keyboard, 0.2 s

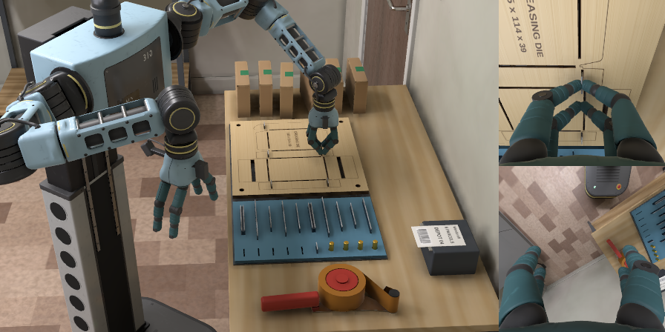R -134 887 1127, 0 100 0, 53 0 85, 112, tips 19 -66 131, 19 66 131, -19 66 131, -19 -66 131. L 190 1206 1816, 0 100 0, 100 0 4, 0, tips 19 6 130, 19 -6 130, -19 -6 130, -19 4 131. Base. Camera 2056, -1 57 82, 100 2 0

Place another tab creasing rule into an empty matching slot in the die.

L> f2
